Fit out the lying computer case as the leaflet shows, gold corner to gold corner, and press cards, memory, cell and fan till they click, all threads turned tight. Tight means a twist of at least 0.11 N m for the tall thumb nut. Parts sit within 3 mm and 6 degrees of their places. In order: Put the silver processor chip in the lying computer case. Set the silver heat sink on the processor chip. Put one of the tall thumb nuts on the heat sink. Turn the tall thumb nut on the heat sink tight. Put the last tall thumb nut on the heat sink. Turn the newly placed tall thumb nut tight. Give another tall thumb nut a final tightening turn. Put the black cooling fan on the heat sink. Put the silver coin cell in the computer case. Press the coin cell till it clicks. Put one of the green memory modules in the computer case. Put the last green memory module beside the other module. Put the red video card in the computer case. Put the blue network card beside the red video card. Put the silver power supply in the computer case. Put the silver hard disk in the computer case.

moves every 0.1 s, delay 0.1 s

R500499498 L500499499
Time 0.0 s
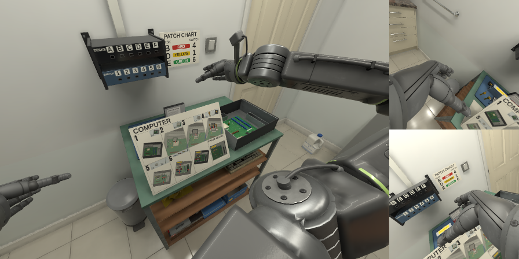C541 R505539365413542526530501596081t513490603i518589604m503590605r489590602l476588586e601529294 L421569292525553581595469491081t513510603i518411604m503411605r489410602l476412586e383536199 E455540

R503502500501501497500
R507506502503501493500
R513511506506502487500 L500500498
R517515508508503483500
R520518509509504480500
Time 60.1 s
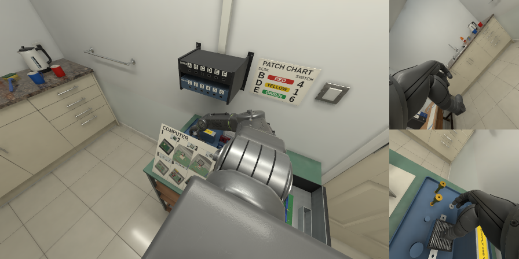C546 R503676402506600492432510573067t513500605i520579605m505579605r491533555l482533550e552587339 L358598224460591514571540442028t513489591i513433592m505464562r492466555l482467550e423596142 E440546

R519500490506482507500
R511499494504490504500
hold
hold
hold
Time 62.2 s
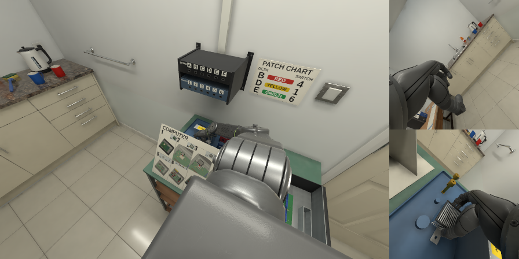C546 R508683400499600500418499558055t513505605i520572605m505573605r491533555l482533550e551597332 L358598224460591513571540442028t513489591i513433592m505464562r492466555l482467550e423596142 E440546

Rt500504500i500495500m500495500
Rt500499500i501500500m500495500
Rt500505500i500498500m500498500
Rt500515499i499494500m500495499r500501498l500500498
Rt501525497i499489499m500492498r500500497
Rt501524497i499489499m500490498l501500498
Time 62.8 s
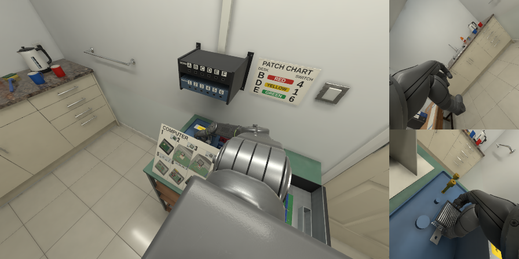C546 R508683400499600501418499558050t513508604i520570605m505570605r491534554l482533549e551597332 L358598224460591513571540442028t513489591i513433592m505464562r492466555l482467550e423596142 E440546

Rt501524496i499486498m500487497r500500498l501500498
Rr500500498
Rr500500498l500500498
Ri499487499r500500498l500500498
hold
R500498499r500501498l500501498
R500496499
R502489497500500501500
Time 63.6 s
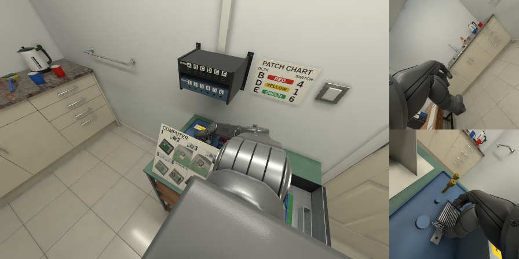C546 R508683400499600500418499558049t512508604i520569605m505569605r492534549l482534544e552597332 L358598224460591513571540442028t513489591i513433592m505464562r492466555l482467550e423596142 E440546

R506480494501498503500
R511471488503496506500t502524496r500501499l500501499
R518464482506493510500
R525460480509490512500
R532459481511488512500
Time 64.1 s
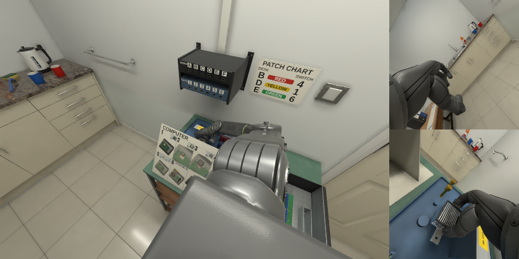C546 R512673396492600504416491553049t513508604i520569605m505569605r492535548l482535543e566591327 L358598224460591513571540442028t513489591i513433592m505464562r492466555l482467550e423596142 E440546

R538460488512487509500r500501499
R543462497513486505500
R541464505511487502500e516494485
R533467510508490499500e511488497
R521473509504494498500e508485503
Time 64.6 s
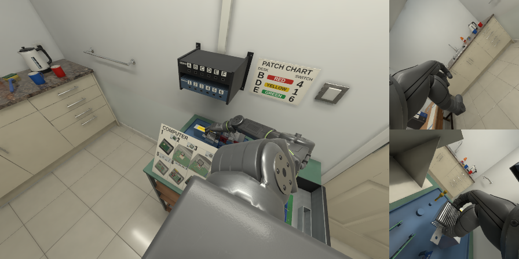C546 R527657394480596518409475533049t513508604i520569605m506569605r492536547l482535543e576589316 L357598224460591514571540442028t513489591i513433592m505464562r492466555l482467550e423596143 E440546

R510484506502498498500e504490503
Re502495502
hold
R500498499
hold
